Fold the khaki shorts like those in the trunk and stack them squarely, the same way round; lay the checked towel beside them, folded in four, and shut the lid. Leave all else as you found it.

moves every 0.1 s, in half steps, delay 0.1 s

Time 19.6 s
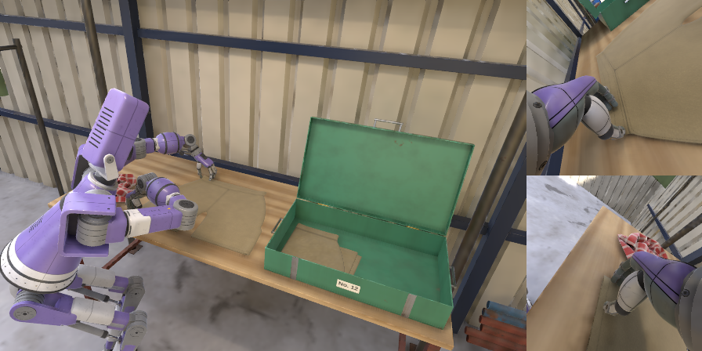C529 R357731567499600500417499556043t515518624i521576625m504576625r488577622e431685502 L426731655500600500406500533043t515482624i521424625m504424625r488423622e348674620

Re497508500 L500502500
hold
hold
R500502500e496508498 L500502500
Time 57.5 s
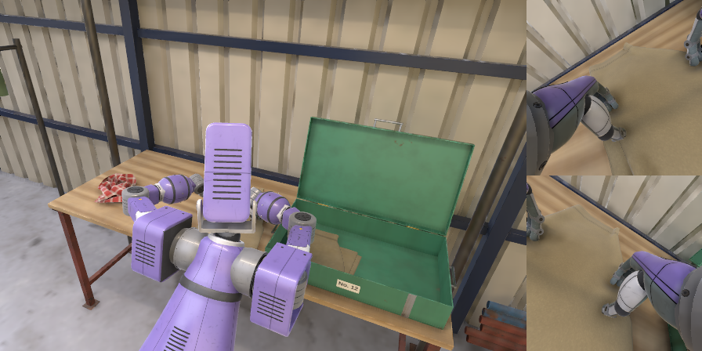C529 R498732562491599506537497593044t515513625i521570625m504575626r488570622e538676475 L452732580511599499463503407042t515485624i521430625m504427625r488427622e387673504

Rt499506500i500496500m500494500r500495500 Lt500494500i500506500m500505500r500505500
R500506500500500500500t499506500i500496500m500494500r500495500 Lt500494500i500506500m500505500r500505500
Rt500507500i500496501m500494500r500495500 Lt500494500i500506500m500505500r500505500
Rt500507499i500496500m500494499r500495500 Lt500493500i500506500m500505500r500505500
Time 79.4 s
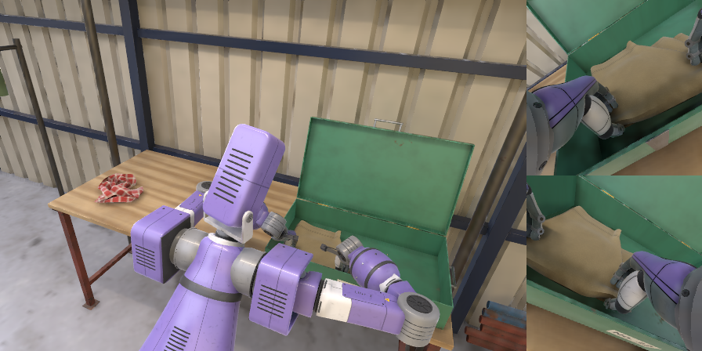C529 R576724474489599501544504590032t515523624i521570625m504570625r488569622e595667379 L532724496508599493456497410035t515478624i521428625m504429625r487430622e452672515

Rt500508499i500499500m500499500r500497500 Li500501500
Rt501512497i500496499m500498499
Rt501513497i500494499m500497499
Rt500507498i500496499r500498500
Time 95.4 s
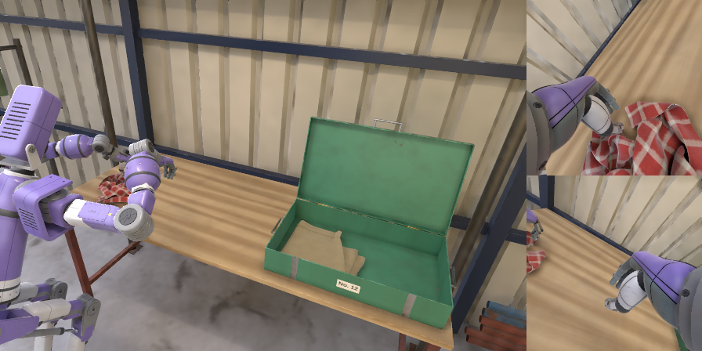C529 R399674550495599512543491590028t515525624i521569625m504569625r487570622e404660454 L337717622500600500414500449027t515475624i521432625m504432625r487431622e242676596

L510520499500504500500
L504506499502502499500
hold
hold
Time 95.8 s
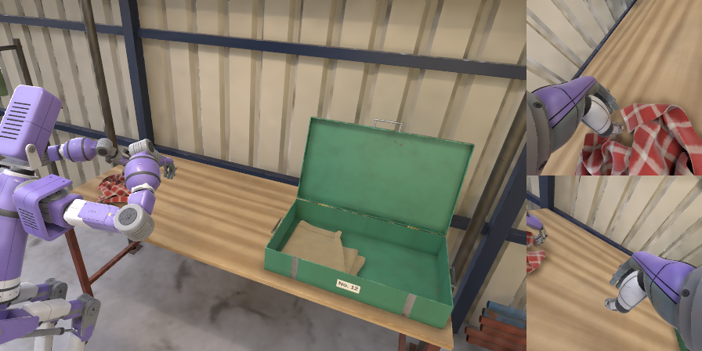C529 R399674550495599512543491590028t515525624i521569625m504569625r487570622e404660454 L338719622500600500413500451027t515475624i521432625m504432625r487431622e243677596

L499514502500498500500
L501530502500496500500
L502536501500496500500
L502536501500496500500
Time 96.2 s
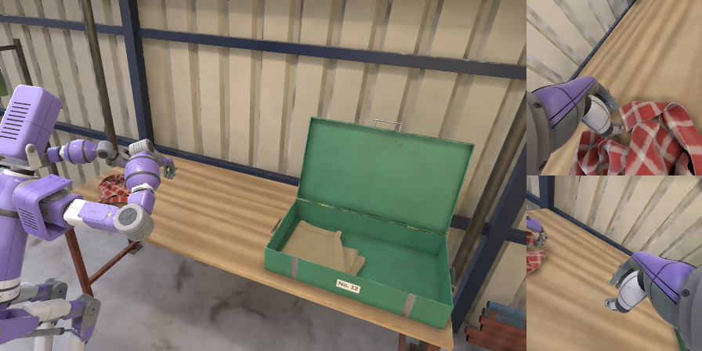C529 R399674550495599512543491590028t515525624i521569625m504569625r487570622e404660454 L338724622500600500414500449027t515475624i521432625m504432625r487431622e244680596

L501536502500494500500
L499534502
L501520502500498500500
hold
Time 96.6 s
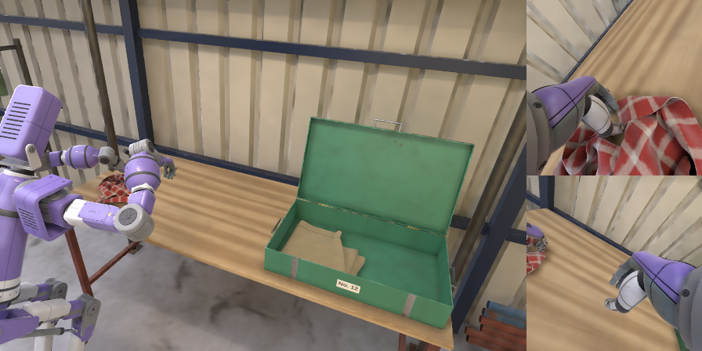C529 R399674550495599512543491590028t515525624i521569625m504569625r487570622e404660454 L338731623500600500415500447027t515475624i521432625m504432625r487431622e244683595

hold
hold
L500508500
L500514500
L499512498e498498501
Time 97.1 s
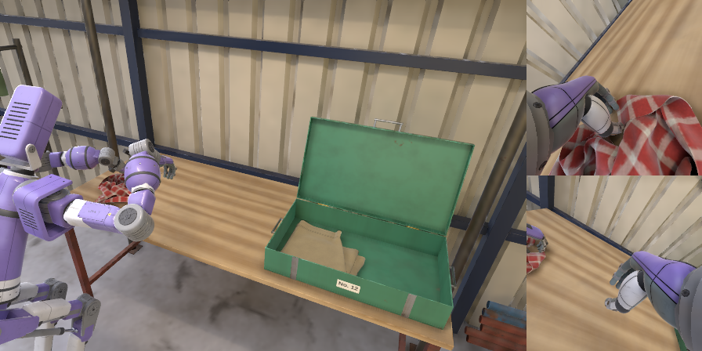C529 R399674550495599512543491590028t515525624i521569625m504569625r487570622e404660454 L339732623500600500416500446027t515475624i521432625m504432625r487431622e244684595

hold
hold
Lt500497500i500502500m500502500r500503500
Lt500494500i500505500m500505500r500505500
Lr500505500
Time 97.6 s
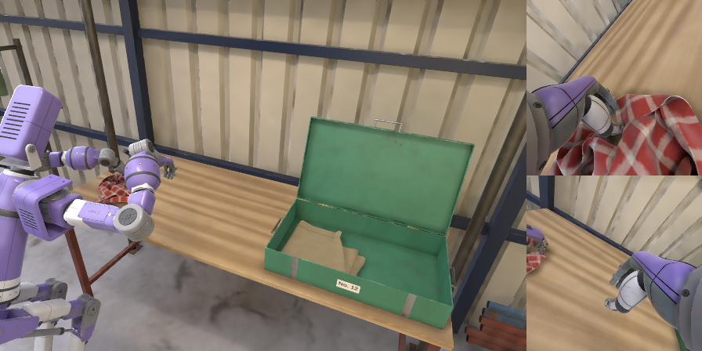C529 R399674550495599512543491590028t515525624i521569625m504569625r487570622e404660454 L339732623500600500416501446026t515474624i521433625m504433625r487432622e244683595

Lt500495500i500505500m500505500r500506500
Lt500496500i500505500m500505500r500506500
Lt500496500i500505500m500505500r500506500
Lt500496500i500505500m500505500r500506500
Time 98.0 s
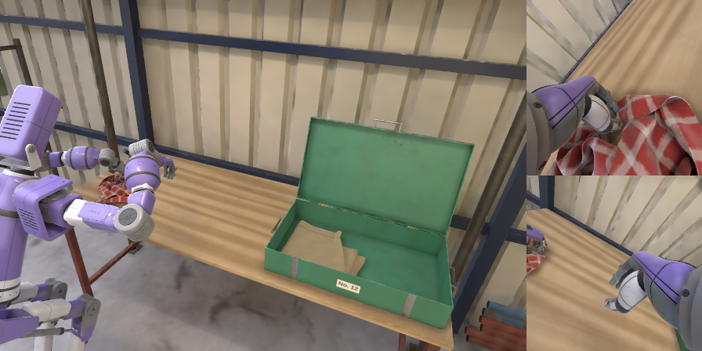C529 R399674550495599512543491590028t515525624i521569625m504569625r487570622e404660454 L339732623500600500416501446013t515467624i521439626m504440625r487440622e244683595

Lt500495500i500506500m500505500r500506500
Lt500495500i500506500m500505500r500506500
L498506501t500495500i500507499m500505500r500506500
Lt500494500i500508499m500505500r500506500
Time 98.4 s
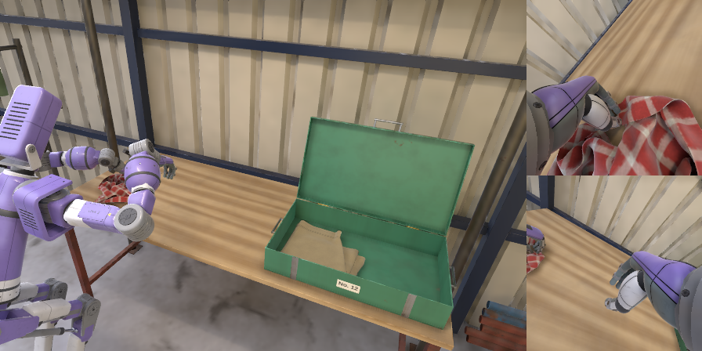C529 R399674550495599512543491590028t515525624i521569625m504569625r487570622e404660454 L339732623501600500416501446004t515463625i521443626m504445625r487447622e244683595

Lt500494500i500506499m500505500
Lt500492499i500507498m500506499
Lt501488496i499508497m500505497
Lt503471487i498517493m501510494
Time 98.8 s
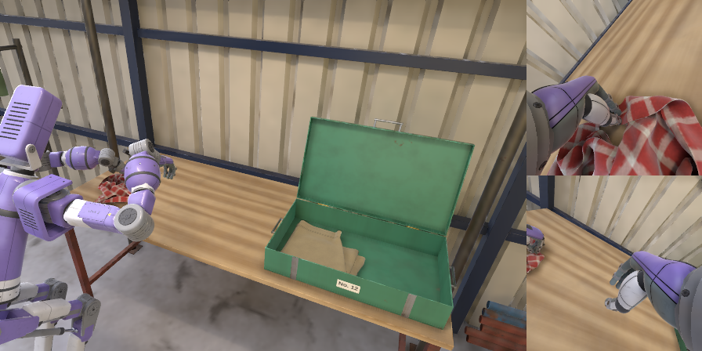C529 R399674550495599512543491590028t515525624i521569625m504569625r487570622e404660454 L339732623500600500416501446000t515461626i522447626m503448627r487453622e244683595

Lt505458476i497526487m502514491
Lt506457473i495527486m501512493
Lt507464477
Lt507469480
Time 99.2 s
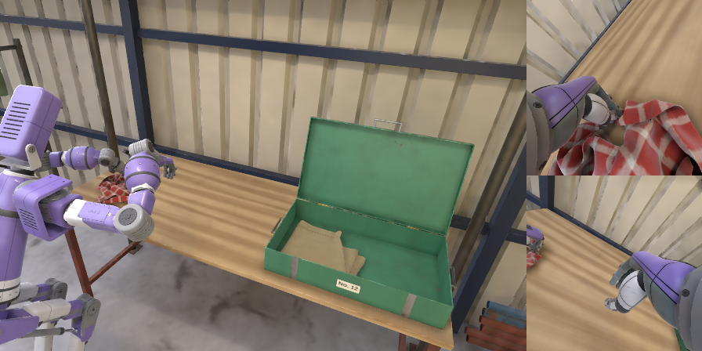C529 R399674550495599512543491590028t515525624i521569625m504569625r487570622e404660454 L338732623500600500416500446000t513448621i522452625m503452624r487453622e244683595

Lt506472481
Lm500512494
hold
hold
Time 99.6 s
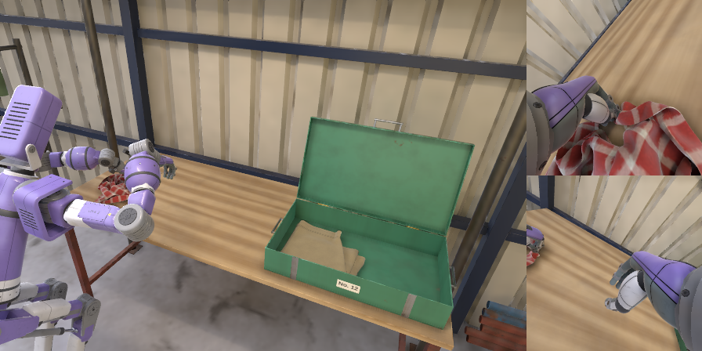C529 R399674550495599512543491590028t515525624i521569625m504569625r487570622e404660454 L338733623500600500416500446000t514444620i523453625m505451624r487453622e244683595

hold
L500494500
L499488498
L501478498t507474482
L499474498
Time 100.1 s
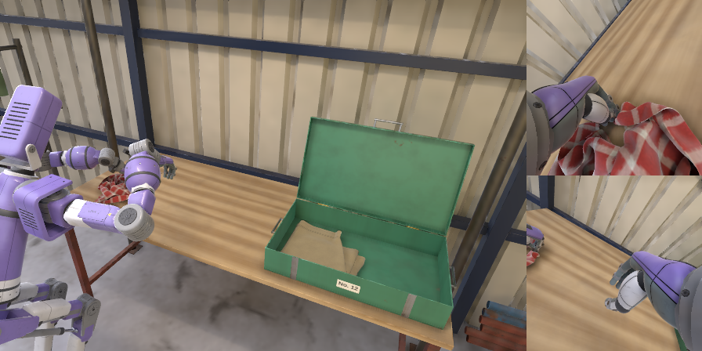C529 R399674550495599512543491590028t515525624i521569625m504569625r487570622e404660454 L338732623500600500416500446000t514444619i522453625m504451625r487453622e244682595

L499472498
L501472496
L501472496
L501472496
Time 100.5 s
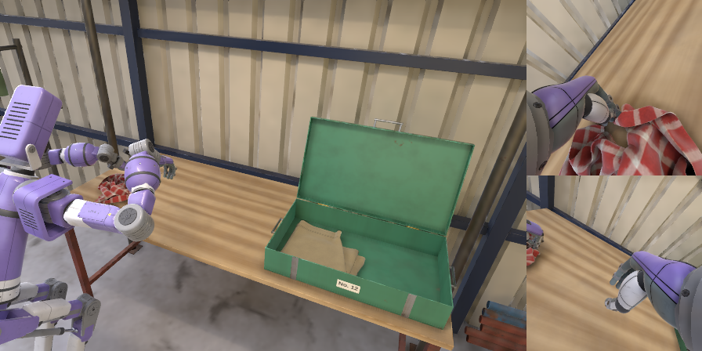C529 R399674550495599512543491590028t515525624i521569625m504569625r487570622e404660454 L338726622500600500416500446000t514443619i522452625m504451625r487453622e244680596

L501478498
L500484500
L500492500
hold
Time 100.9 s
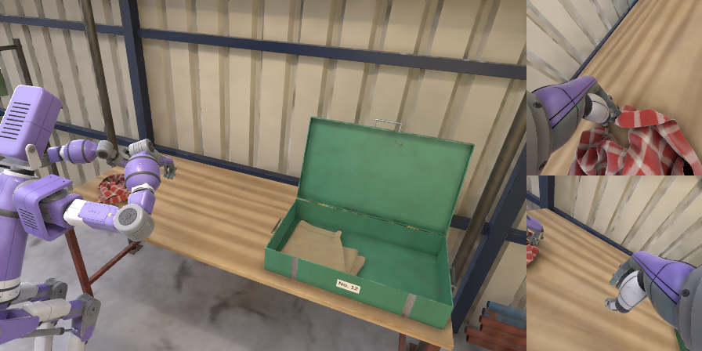C529 R399674550495599512543491590028t515525624i521569625m504569625r487570622e404660454 L339721621500600500416500446000t514443619i522452625m504451625r487453622e244678596

hold
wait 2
L498488501
L496472499501498498500
L494454500503496497500
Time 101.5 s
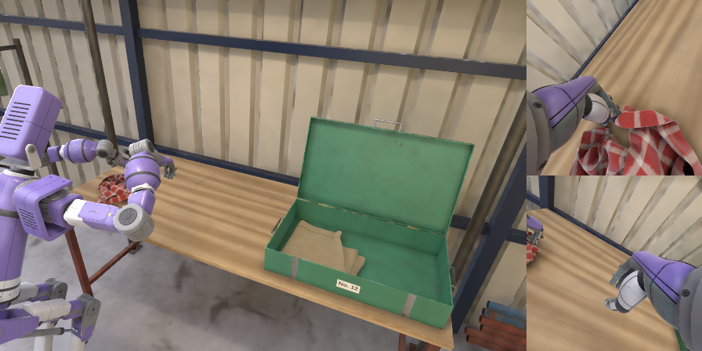C529 R399674550495599512543491590028t515525624i521569625m504569625r487570622e404660454 L338720621500600500416500446000t514443619i522452625m504451625r487453622e244677596

L491444498504496499500e493470504
L492440500503496497500e493466504
L492440500503496497500
L492440500503498497500
